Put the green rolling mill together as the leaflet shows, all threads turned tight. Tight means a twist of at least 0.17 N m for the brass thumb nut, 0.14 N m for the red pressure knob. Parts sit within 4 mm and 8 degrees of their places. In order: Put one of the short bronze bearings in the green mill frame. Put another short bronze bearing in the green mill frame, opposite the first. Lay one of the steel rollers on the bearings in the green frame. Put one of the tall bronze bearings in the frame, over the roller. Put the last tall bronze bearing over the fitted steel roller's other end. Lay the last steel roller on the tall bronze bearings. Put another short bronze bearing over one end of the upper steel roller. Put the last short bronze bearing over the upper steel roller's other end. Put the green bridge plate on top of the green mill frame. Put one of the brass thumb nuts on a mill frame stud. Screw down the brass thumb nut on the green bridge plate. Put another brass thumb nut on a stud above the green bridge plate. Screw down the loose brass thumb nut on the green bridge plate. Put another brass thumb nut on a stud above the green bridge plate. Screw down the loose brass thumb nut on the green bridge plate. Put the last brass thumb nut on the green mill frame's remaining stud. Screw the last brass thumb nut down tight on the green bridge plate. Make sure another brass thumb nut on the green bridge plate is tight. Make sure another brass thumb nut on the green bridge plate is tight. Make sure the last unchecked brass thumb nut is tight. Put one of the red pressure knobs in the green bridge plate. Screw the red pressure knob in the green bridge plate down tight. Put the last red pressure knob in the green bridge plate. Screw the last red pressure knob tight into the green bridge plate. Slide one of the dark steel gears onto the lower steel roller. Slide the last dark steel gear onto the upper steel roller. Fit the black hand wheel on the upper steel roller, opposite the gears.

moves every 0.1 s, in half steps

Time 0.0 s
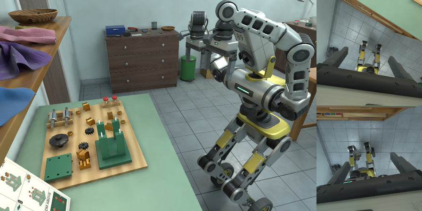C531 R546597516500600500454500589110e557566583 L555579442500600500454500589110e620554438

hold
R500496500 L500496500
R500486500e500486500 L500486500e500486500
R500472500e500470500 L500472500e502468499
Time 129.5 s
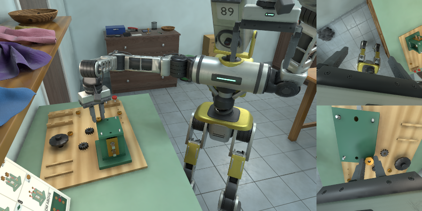C531 R439625435500600500417500444025e451589504 L561547381500600500409500541110e615521419

R500500500500536500500
R500500500500522500500
hold
hold
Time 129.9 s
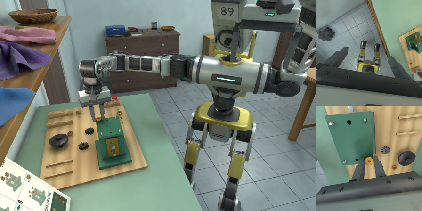C531 R439625435500600500410500456024e451589504 L561547381500600500409500541110e615521419

R500500500500524500500
R500500500500542500500
R500500500500530500500
hold
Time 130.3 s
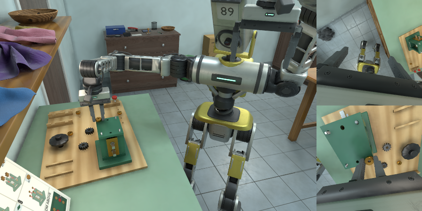C531 R439625435500600500403500474024e451589504 L561547381500600500409500541110e615521419

hold
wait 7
R500500500500500500514
hold
hold
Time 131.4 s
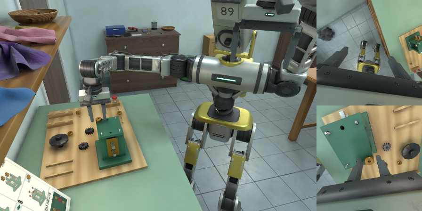C531 R439625435500600500403500474038e451589504 L561547381500600500409500541110e615521419

hold
hold
R500500500500476500500
R500500500500430500500
R500500500500400500500
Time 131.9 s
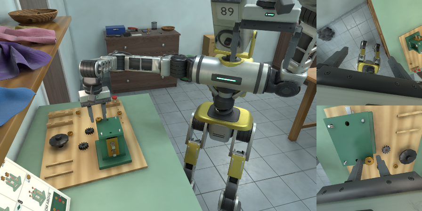C531 R439625435500600500413500451038e451589504 L561547381500600500409500541110e615521419

R500500500500392500500
R500500500500392500500
R500500500500416500500
R500500500500460500500
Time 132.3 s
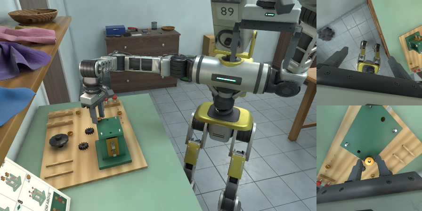C531 R439625435500600500470500405038e451589504 L561547381500600500409500541110e615521419

hold
hold
hold
hold
R500500500500500500462
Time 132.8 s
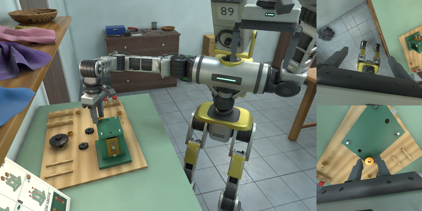C531 R439625435500600500474500404037e451589504 L561547381500600500409500541110e615521419

hold
hold
hold
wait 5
R500500500500508500500
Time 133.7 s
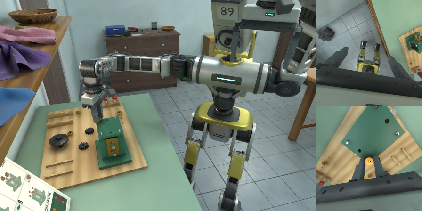C531 R439625435500600500473500404024e451589504 L561547381500600500409500541110e615521419

R500500500500520500500
R500500500500528500500
R500500500500526500500
R500500500500518500500
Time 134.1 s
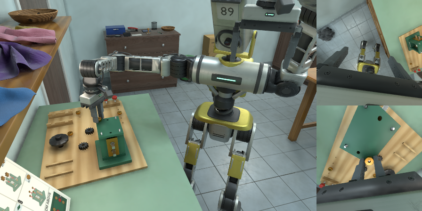C531 R439625435500600500457500410024e451589504 L561547381500600500409500541110e615521419

R500500500500512500500
R500500500500510500500
R500500500500512500500
R500500500500520500500
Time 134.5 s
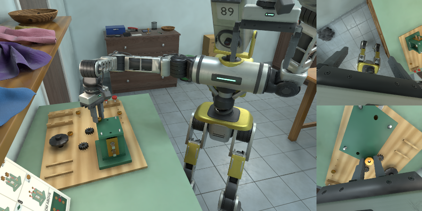C531 R439625435500600500449500414024e451589504 L561547381500600500409500541110e615521419

R500500500500524500500
R500500500500518500500
R498500501500512500500
R498500501500512500500
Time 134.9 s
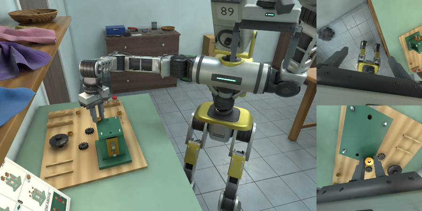C531 R439625435500600500439500421024e451590504 L561547381500600500409500541110e615521419

R500500500500512500500
R500500500500510500500
R500500500500510500500
R500500500500512500500
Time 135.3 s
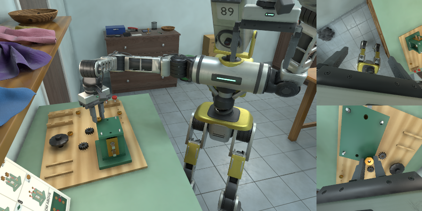C531 R439625435500600500433500426024e451590504 L561547381500600500409500541110e615521419

R500500500500512500500
R500500500500516500500
R500500500500524500500
R500500500500528500500
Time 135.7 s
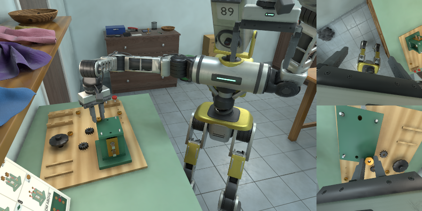C531 R439625435500600500423500437024e451590504 L561547381500600500409500541110e615521419

R500500500500526500500
R500500500500498500500
hold
hold
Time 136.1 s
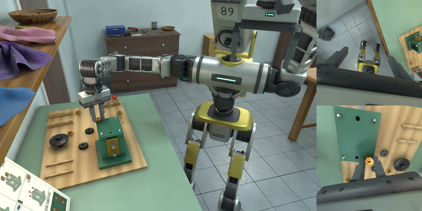C531 R439625435500600500421500438024e451590504 L561547381500600500409500541110e615521419

hold
hold
R500500500500500500514
hold
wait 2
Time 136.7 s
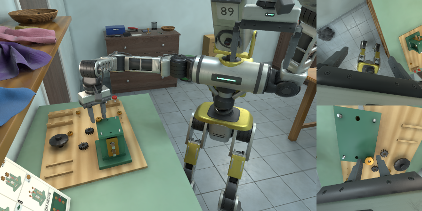C531 R439625435500600500421500438038e451590504 L561547381500600500409500541110e615521419

R500500500500486500500
R500500500500444500500
R500500500500406500500
R500500500500390500500
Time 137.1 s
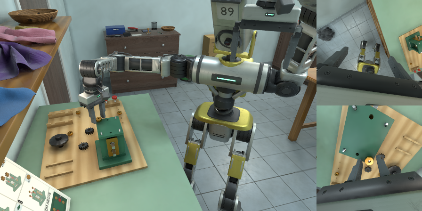C531 R439625435500600500451500413038e451590504 L561547381500600500409500541110e615521419

R500500500500388500500
R500500500500402500500
R500500500500446500500
R500500500500484500500
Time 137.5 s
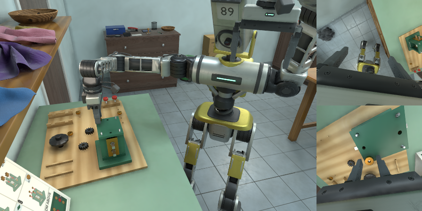C531 R439625435500600500515500401038e451590504 L561547381500600500409500541110e615521419

hold
hold
hold
R500500500500500500462
hold
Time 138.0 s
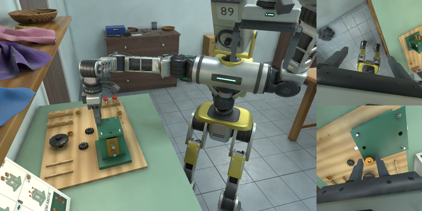C531 R439625435500600500516500401024e451590504 L561547381500600500409500541110e615521419

hold
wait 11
R500500500500504500500
R500500500500512500500
R500500500500518500500
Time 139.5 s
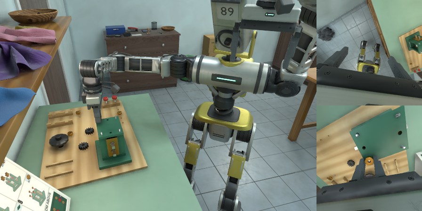C531 R439625435500600500513500401024e451590504 L561547381500600500409500541110e615521419

R500500500500520500500
R500500500500514500500
R500500500500510500500
R500500500500508500500
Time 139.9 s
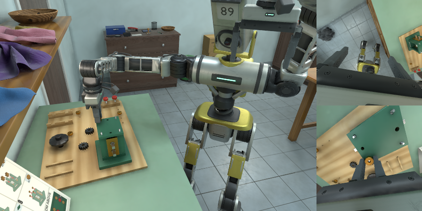C531 R439625435500600500502500400024e451590504 L561547381500600500409500541110e615521419

R500500500500508500500
R500500500500512500500
R500500500500518500500
R500500500500520500500
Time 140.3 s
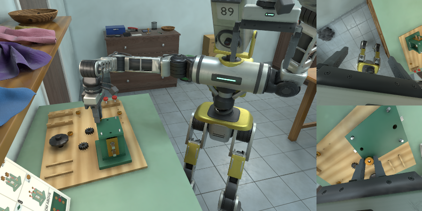C531 R439625435500600500495500400024e451590504 L561547381500600500409500541110e615521419

R500500500500522500500
R500500500500520500500
R500500500500514500500
R500500500500510500500
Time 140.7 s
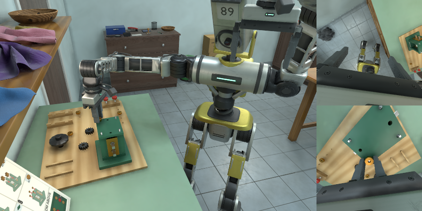C531 R439625435500600500481500402024e451590504 L561547381500600500409500541110e615521419

R500500500500510500500
R500500500500510500500
R500500500500508500500
R500500500500508500500
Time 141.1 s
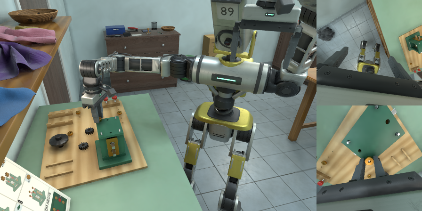C531 R439625435500600500475500403024e451590503 L561547381500600500409500541110e615521419

R500500500500508500500
R500500500500508500500
R500500500500510500500
R500500500500514500500
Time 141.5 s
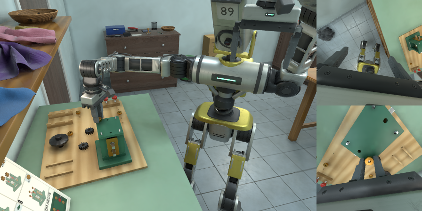C531 R439625435500600500469500405024e451590503 L561547381500600500409500541110e615521419

R500500500500518500500
R500500500500522500500
R498500501500522500500
R498500501500522500500
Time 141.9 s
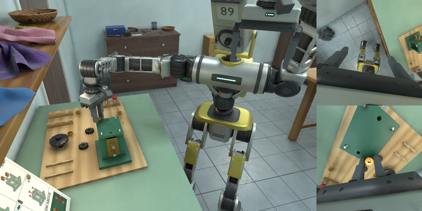C531 R439625435500600500455500411024e451590503 L561547381500600500409500541110e615521419

R500500500500522500500
R500500500500520500500
R500500500500516500500
R500500500500512500500
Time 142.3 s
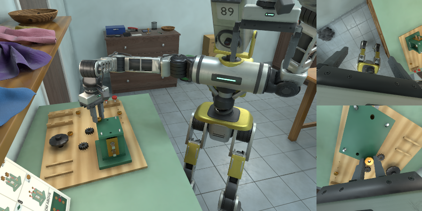C531 R439625435500600500443500418024e451591503 L561547381500600500409500541110e615521419

R500500500500510500500
R500500500500508500500
R500500500500508500500
R500500500500508500500
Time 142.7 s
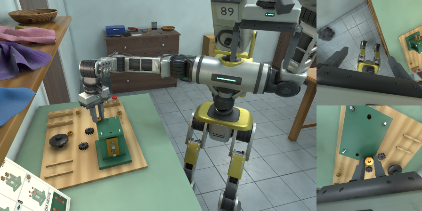C531 R439625435500600500438500421024e451591503 L561547381500600500409500541110e615521419

R500500500500508500500
R500500500500508500500
R500500500500508500500
R500500500500512500500
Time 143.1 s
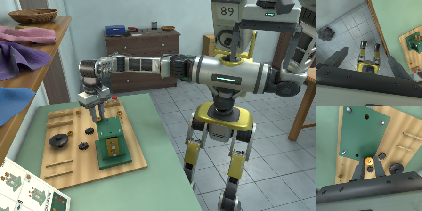C531 R439625435500600500434500425024e450591503 L561547381500600500409500541110e615521419

R500500500500514500500
R500500500500510500500
hold
hold
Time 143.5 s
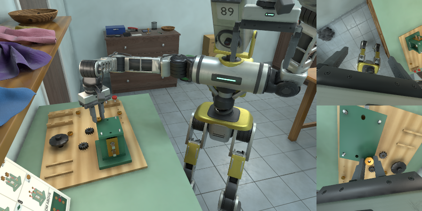C531 R439625435500600500429500429024e450591503 L561547381500600500409500541110e615521419

R500500500500502500514e502508499
Re501510497
R500500500500500500500e501508497
R500500500e502506499
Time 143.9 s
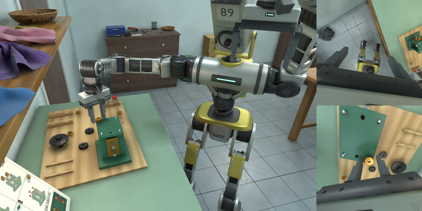C531 R439625435500600500429500430038e450592503 L561547381500600500409500541110e615522419

Re501510497
Re501512495
Re501526490
hold
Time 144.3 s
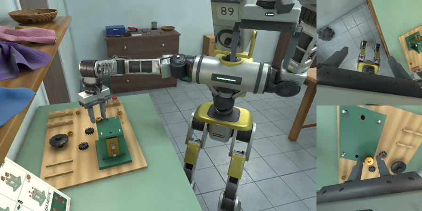C531 R439625435500600500429500430038e450596502 L561547381500600500409500541110e615521419

hold
hold
R500500500500500500462
hold
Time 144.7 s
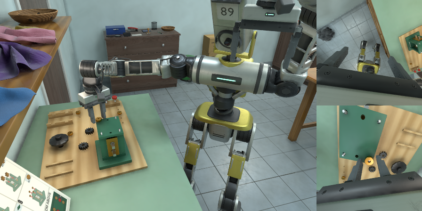C531 R439625435500600500429500430027e450596501 L561547381500600500409500541110e615521419

hold
hold
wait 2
R500500500500514500500
R500500500500528500500
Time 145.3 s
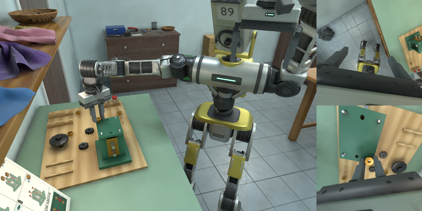C531 R439625435500600500428500431024e450596501 L561547381500600500409500541110e615521419

R500500500500534500500
R500500500500496500500
hold
hold
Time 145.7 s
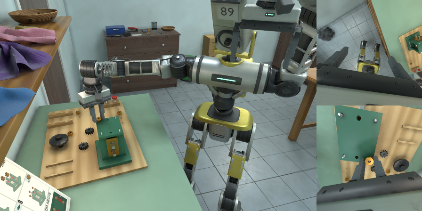C531 R439625435500600500423500436024e450596501 L561547381500600500409500541110e615521419

hold
hold
R500500500500510500500
R500500500500520500500
R500500500500526500500
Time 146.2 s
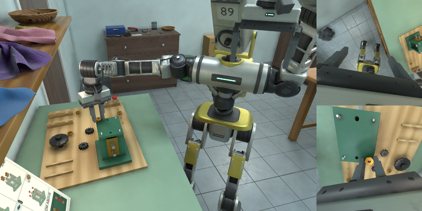C531 R439625435500600500420500440024e450596501 L561547381500600500409500541110e615521419

R500500500500526500500
R500500500500518500500
hold
hold
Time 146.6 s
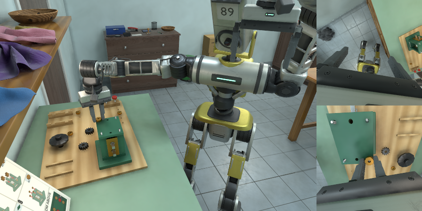C531 R439625435500600500412500452024e450597501 L561547381500600500409500541110e615521419

R500500500500500500510
R500500500500500500508
hold
hold
